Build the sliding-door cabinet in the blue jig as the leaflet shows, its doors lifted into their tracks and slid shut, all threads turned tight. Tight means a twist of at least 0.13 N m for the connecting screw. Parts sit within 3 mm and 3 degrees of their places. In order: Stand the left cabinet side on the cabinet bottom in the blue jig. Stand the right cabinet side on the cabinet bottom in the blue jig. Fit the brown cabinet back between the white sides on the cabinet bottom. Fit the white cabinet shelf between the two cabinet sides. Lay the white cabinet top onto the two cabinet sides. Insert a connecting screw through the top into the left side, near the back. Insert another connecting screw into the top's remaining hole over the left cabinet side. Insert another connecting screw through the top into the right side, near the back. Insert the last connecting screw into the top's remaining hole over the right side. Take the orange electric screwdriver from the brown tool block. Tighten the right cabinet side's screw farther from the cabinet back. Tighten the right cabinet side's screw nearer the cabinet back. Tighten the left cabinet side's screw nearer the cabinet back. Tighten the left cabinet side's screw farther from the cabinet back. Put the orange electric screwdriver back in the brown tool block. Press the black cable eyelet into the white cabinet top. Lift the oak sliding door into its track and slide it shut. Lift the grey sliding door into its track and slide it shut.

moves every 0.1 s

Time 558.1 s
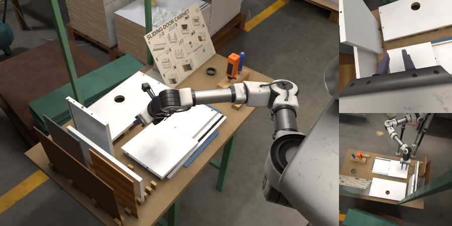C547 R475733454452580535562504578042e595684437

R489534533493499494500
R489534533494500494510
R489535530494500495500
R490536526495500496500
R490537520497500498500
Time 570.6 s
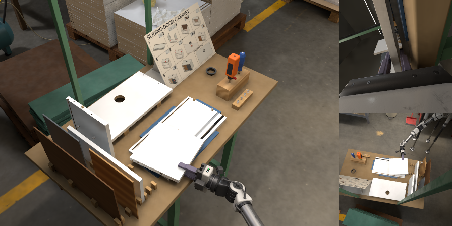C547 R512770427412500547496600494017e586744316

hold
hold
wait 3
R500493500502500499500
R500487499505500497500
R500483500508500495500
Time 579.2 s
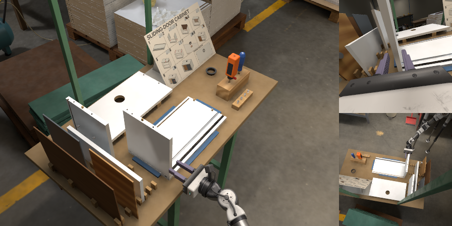C547 R507751417422509563563500578034e584755296

R505451496490499487508
R501448499490500487500
R501447500489501487503
R501446501489501487500
R500447501489500486500
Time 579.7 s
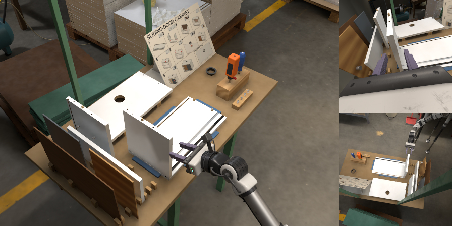C547 R508725416428538558563500578045e598741312

R494450505489500486500
R487454510489500486503
R474467519489500487500
R465480526490500488500
R459493530492500490500
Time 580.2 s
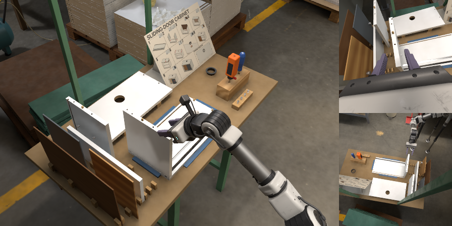C547 R497708425440564548563500578048e595712340

R460500531494500492500
R466503526496500494500
R476503519497500496500
R488503510
R496502504
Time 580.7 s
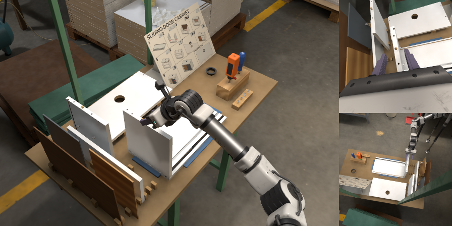C547 R484708435445572543563501578048e578698352

hold
hold
hold
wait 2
R500502501
R500503501
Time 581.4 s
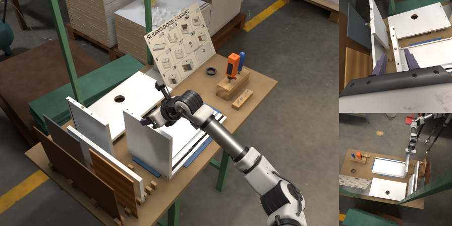C547 R484709435445571544563500578048e578699352

R500502501500500499500
hold
hold
R500502501500500500492
R496511503
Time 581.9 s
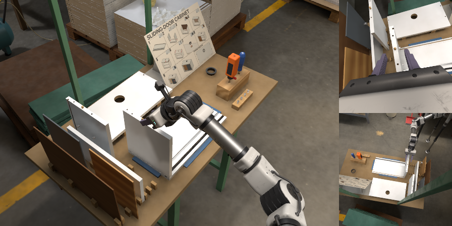C547 R484710436446572544563500578048e578699352

R491521506500500500486
R489525507
R490523507
R492519506
R494516505
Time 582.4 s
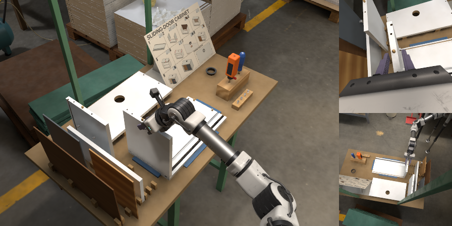C547 R479721439446572544563500578034e573702352

R496510502
hold
hold
R500499500501501500466
hold
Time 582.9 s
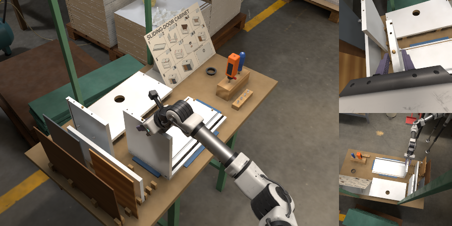C547 R478722439446571545563499578034e572703351

R500500500500500500500
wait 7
R500499500
hold
hold
R500506500
R501513500
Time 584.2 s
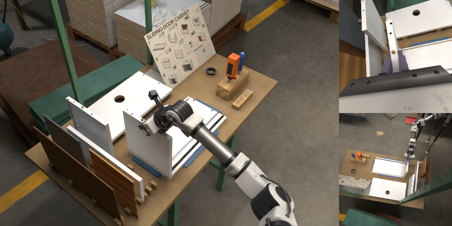C547 R479723440446572544563500578016e572703351

R501519500
R500523501
R499525502
R499526502
hold
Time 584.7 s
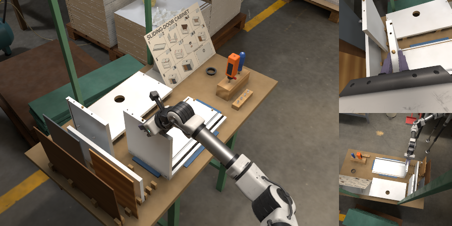C547 R479723439445570545563500578016e573704351

hold
hold
R500519500
R500512500
R501507500
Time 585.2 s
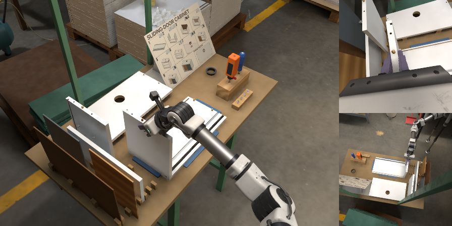C547 R478723440444570545563500578016e573704351

R501503500499500498518
R501502500
hold
R500501500
hold
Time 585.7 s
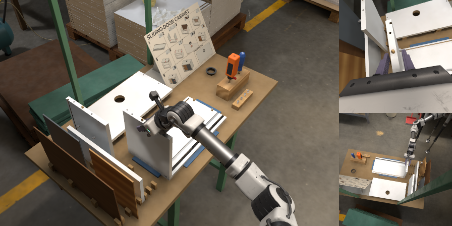C547 R479723440445571544563499578034e573703351

hold
R501498500500500499507
R503487499
R503473496500500500507
R500463488
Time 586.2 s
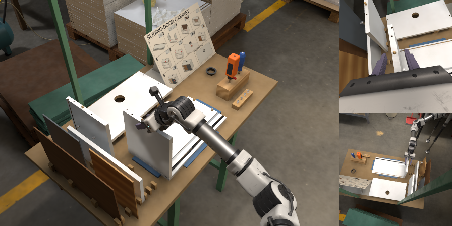C547 R479716439446571544563499578048e573701352

R493462479
R483475468
R474490460
R469499456
R468499456500501500500
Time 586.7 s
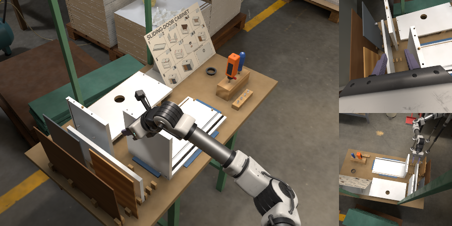C547 R468707421446571545563499578048e574698353

R468499455
R468500455e483505500
R468500456e480504500
R468500456499500499500e478501501
R468499456e477500501
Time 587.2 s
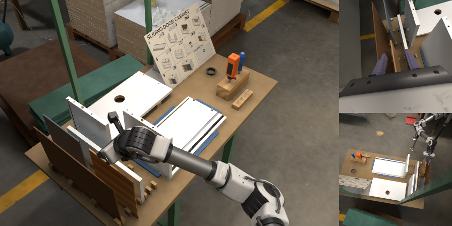C547 R452707398447572545564499577048e565700353

R468498456
R468499456
R469499456
R469499456500500500500
R471498459
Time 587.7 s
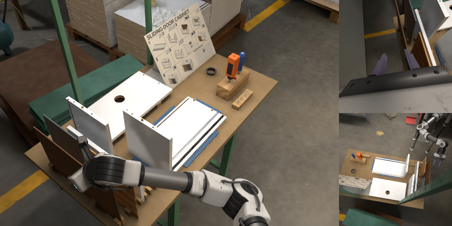C547 R435706376447572545564499577048e551699353

R476499466
R482499475
R490500487
hold
hold
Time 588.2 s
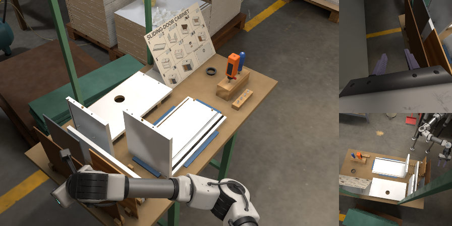C547 R429706367447572545564499577048e543698352

hold
hold
hold
B502497500
B504492500
B507487500
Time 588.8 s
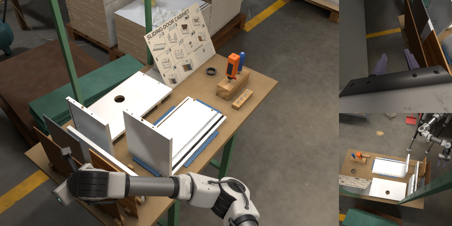C547 R429706369447572545564499577048e543698354

B510481500
B514476501
B516471501
B518467501
B520464500
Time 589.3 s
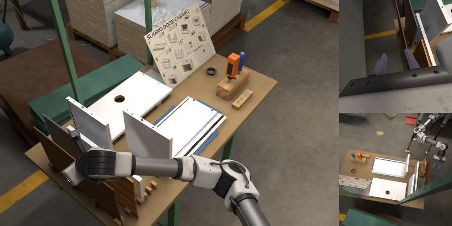C547 R432706384447572545563499577048e546698368

B522461500
B523458500
B524456501
B525455501
B526455501
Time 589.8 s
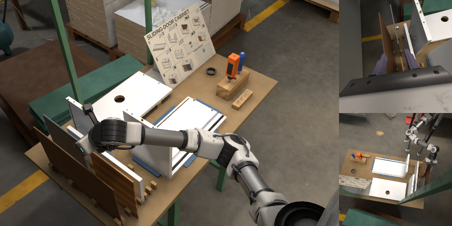C547 R436705409446572545563499577048e550698392

B525455501
B524456501
B523458501
B522461500
B520464500
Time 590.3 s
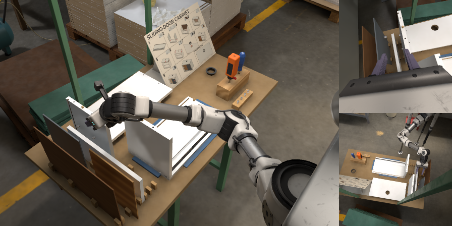C547 R440706433446572544563499578048e554698417

R500500499 B518467500
B516471501
B514476501
B511481501
B507487500
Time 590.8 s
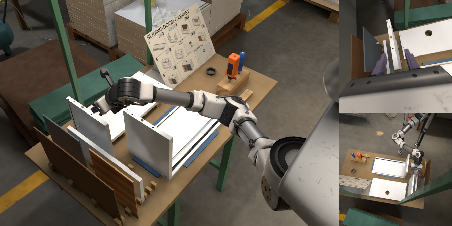C547 R442706447446572544563499578048e557698432

B504492500
hold
hold
hold
hold
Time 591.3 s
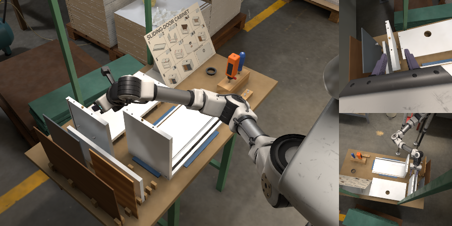C547 R443706448446572544563499578048e557698434

hold
R495509506
R488517511
R476520514
R467516514
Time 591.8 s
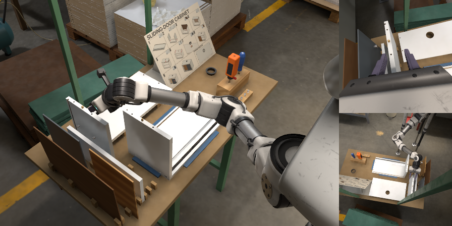C547 R436712453446572544563499578048e554699434

R468512511500500500500
R476508508
R487503504
hold
R500500500
hold
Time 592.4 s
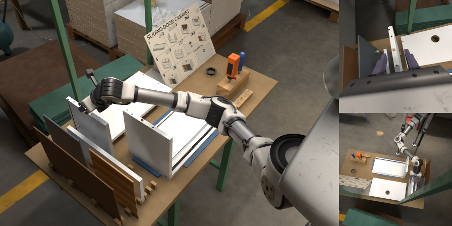C547 R428715456447572544563499578048e546698432

hold
hold
hold
R495509502500500500491
R490519503500500501486
R489523504
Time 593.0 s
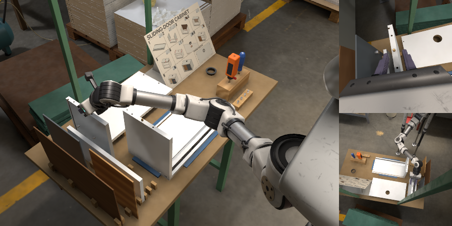C547 R426718457446572544563500578038e545699431

R491520504
R493517504
R494515503
R496509503
hold
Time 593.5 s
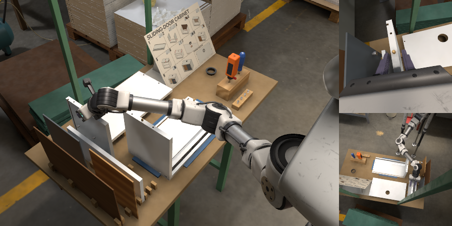C547 R422727459446572544563500578034e543702429

hold
R500499500500500500466
R500500500
hold
hold
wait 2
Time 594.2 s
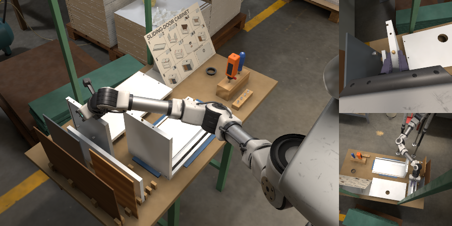C547 R422726459446572544563500578016e543702429

hold
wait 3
R499486500
R499470502
R499453505
R503450509
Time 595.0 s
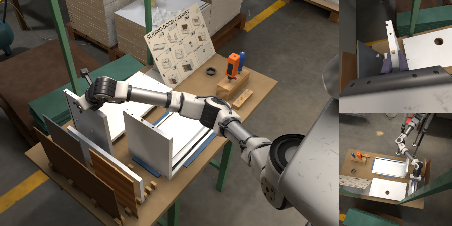C547 R422714460446572543563500578016e541697430

R513462523501500501500
R523481537
R530494547
R531498547
R531498545
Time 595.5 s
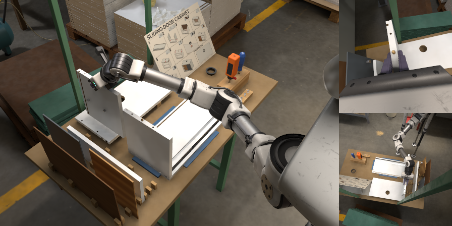C547 R434707479445571544563500578016e550692434

R532498544
R535498542
R539499538
R544499532
R548500526
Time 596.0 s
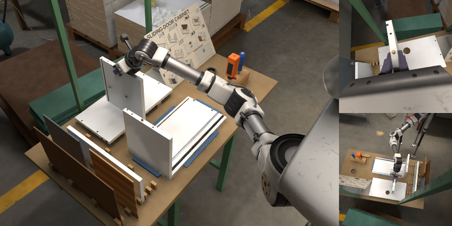C547 R454708499446571544563500578016e563693437

R551500520
R553501515
R554501512
R554501511
R554502510
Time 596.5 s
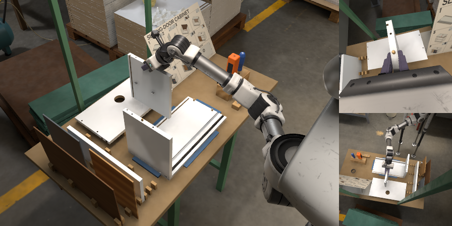C547 R482709505446571544563500578016e584698436

R554502510
R554502511
R553501511
R553501511
R554502510e529510487
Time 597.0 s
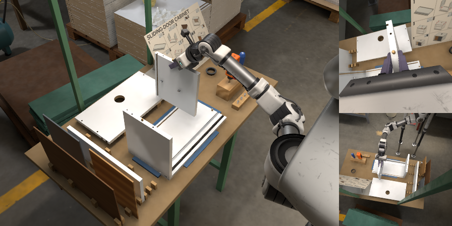C547 R509710510446571544563500578016e602703430

R555501511
R553501510
R549502510
R543503509
R535506509
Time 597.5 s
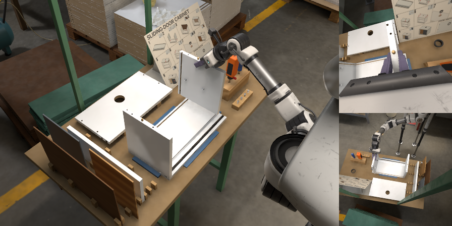C547 R534712515446571544563500578016e615706423

R527509509
R521511509
R517510508
R511506504
hold
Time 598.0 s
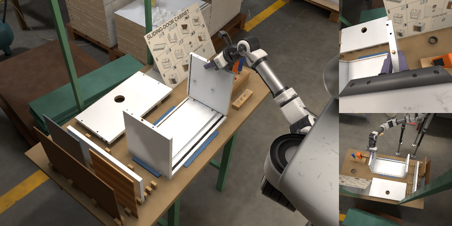C547 R543717519446571544563500578016e618708420

hold
R500498500499499500500
hold
R501498500500500500500
hold
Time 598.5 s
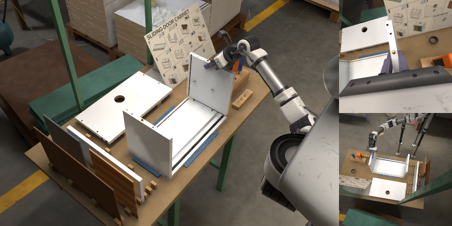C547 R543717519446572544563500578016e618708421

hold
R500499499
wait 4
R501498499
hold
hold
hold
R499501500
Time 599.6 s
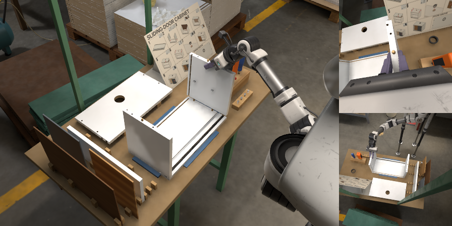C547 R543717518446572544563500578016e618708420

R499504500
R499506499
R500505499
R501504499
R501504500
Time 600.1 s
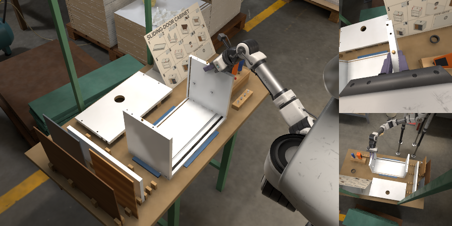C547 R542721518446572544563500578016e618710420

R501505500
R500506499
R500504499
hold
hold
R500509500
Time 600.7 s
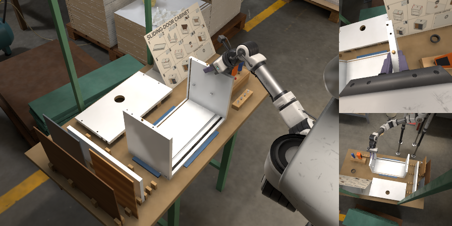C547 R542722518446571544563500578016e618711419

R500516500
R500520500
R499524501
R499525501
R499526501
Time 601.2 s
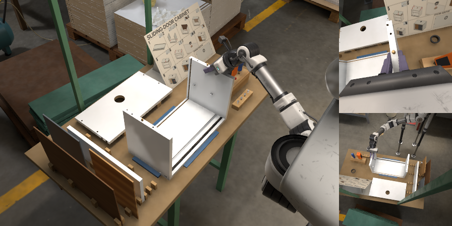C547 R543722518445570545563500578016e618712419

R499527501
hold
hold
R500518500
R500512500
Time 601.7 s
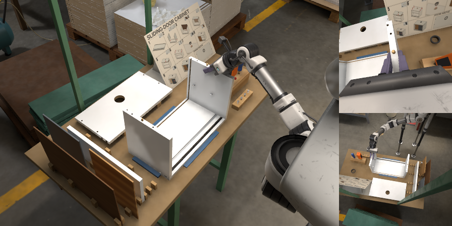C547 R542723518444570545563500578016e617712418

R500506500
R500503500498499498518
R500502500
hold
R500501500
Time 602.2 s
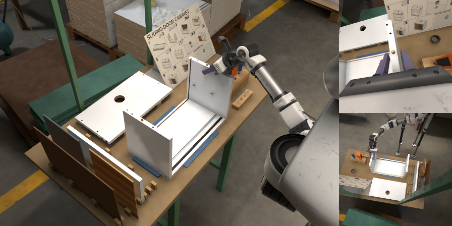C547 R542723518445571544562500578034e618712419

R501498499499500499507
R502486498
R503473496500500499507
R498463489500500499500
R490464480498500498500
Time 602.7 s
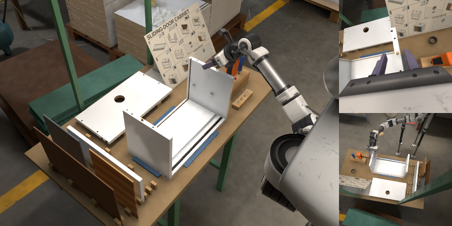C547 R542711515446572544563500578048e619707420

R477477471497500497500
R467491466497500495500
R461500462496500495500e489500506
R460501462496500495500
R460502461496500495500
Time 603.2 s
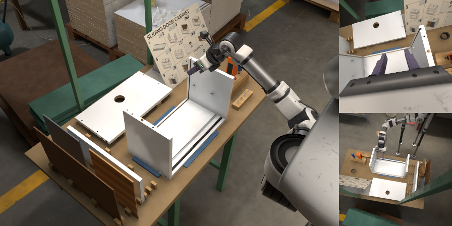C547 R524708497452579539563499578048e616703424

R461501462496500495500
R461500461496500495500
R461501461496500495500
R460501461496499495500
R460500462496499495500
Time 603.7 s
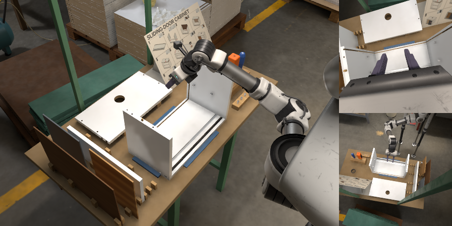C547 R504708478459585533563499578048e606699430

R461500462496500495500
R461500461497500495500e463490512
R461501461497500495500e461492510
R461501461496500495500e458490509
R461500462496500495500e457489507
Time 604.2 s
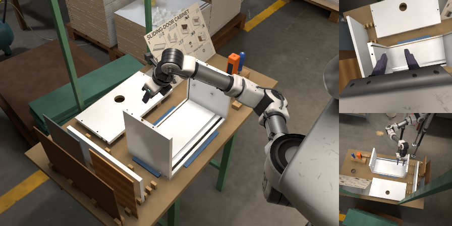C547 R484708459468590528563499578048e587694437

R461500461496500495500
R461500461496500495500
R461500461496500495500e457476502
R460500461497500495500e458473500
R461499462497500495500e456478496
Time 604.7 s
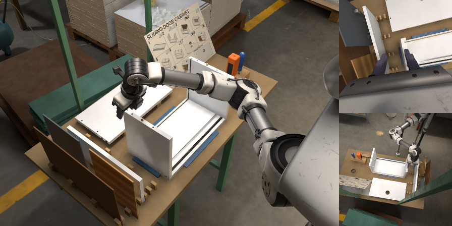C547 R463708439476595522563498578048e564684439

R461500461496500496500e456477493
R461500461496500496500e456477490
R461500461496500495500e452483485
R461500461496500495497e449492480
R461501461497500496500
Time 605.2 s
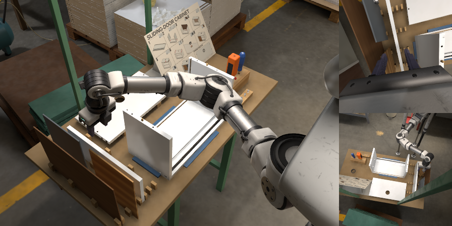C547 R443708420485598515563498578048e539675433

R462505461497500497488
R463510463498500497500
R466514466499500499482
R472515473500500500500
R480512480
